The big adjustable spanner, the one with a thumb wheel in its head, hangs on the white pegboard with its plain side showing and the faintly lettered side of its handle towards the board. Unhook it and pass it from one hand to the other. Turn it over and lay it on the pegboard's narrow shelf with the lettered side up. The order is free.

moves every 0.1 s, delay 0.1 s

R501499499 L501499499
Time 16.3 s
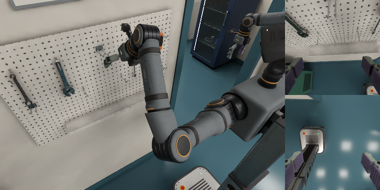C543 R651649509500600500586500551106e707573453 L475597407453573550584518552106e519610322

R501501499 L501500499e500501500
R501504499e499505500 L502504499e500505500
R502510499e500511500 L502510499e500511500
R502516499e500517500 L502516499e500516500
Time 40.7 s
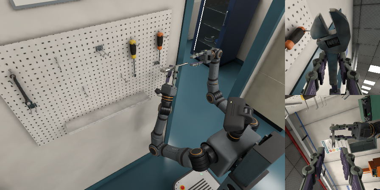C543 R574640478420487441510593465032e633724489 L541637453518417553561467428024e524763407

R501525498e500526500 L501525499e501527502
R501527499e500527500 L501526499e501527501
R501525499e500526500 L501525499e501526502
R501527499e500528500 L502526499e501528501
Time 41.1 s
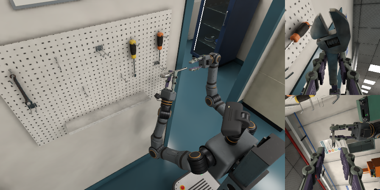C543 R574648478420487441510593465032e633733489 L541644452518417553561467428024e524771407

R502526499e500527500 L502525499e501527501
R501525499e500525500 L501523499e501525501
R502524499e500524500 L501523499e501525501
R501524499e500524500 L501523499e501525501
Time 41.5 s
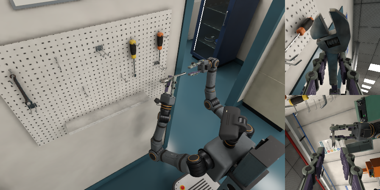C543 R574658478420487441510593465032e633742489 L541654452518417553561467428024e524780407

R501523499e500524500 L501523498e501525501
R501524499e500524500 L501523499e501525502
R501525499e500525500 L501524499e501526501
R501524499e500525500 L501523499e501525502
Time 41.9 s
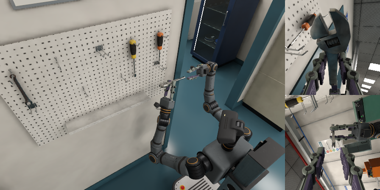C543 R574665479420487441510593465032e633750489 L541661452518417553561467428024e524789407

R501525499e500525500 L502524499e501526502
R502523499e500524500 L502523499e501525503
R502521499e500522500 L502520499e501523504
R502517499e500517500 L501516499e501519506
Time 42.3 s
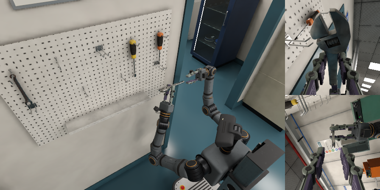C543 R574673478420487441510593465032e633758489 L541670452518417553561467428024e524797407

R501512499 L501511498e500514504
R501507499 L501506498
hold
hold
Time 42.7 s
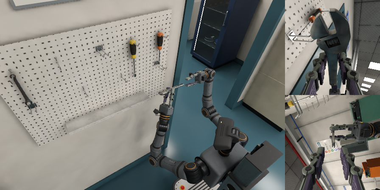C543 R574679479420487441510593465032e633763489 L541676452518417553561467428024e524802408

hold
R501500499
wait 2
R498499496
R494499494
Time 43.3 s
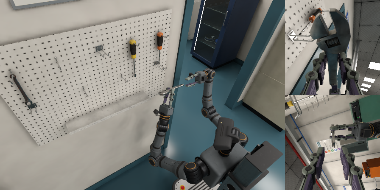C543 R574680478420487441510593465032e633763489 L541676452518417553561467428024e524802408

R487498489
R482498486501499500500
R480497484
R481497484
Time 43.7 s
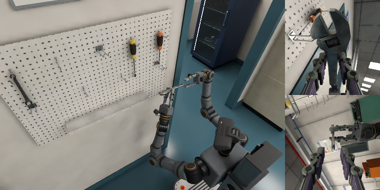C543 R572679476420487441510593465032e630763487 L541676452518417553561467428024e524802408

R483497486
R485497487
R489497490
R492498493
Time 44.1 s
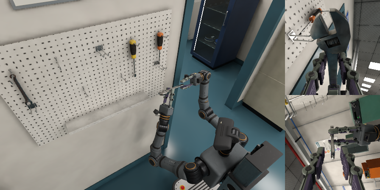C543 R565679472421487440510594466032e625762483 L541676452518417553561467428024e524802408

hold
R499499498
R501499499
hold
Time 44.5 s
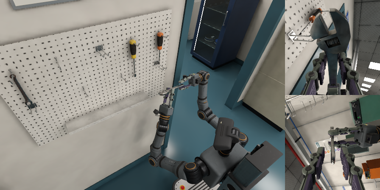C543 R562678469421487440510594466032e623762482 L541676452518417553561467428024e524802408

hold
R502499499500500500468
hold
hold
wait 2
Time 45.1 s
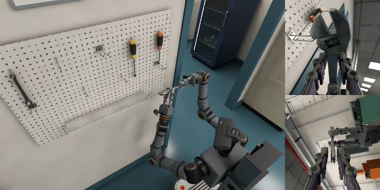C543 R562678469421487440510594466011e623762482 L541676452518417553561467428024e524802408

hold
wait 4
L502499499500500500516
hold
hold
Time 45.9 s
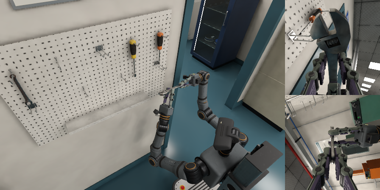C543 R562678469421487440510594466007e623762482 L541676452518417553561467428024e524803408

hold
hold
hold
hold
hold
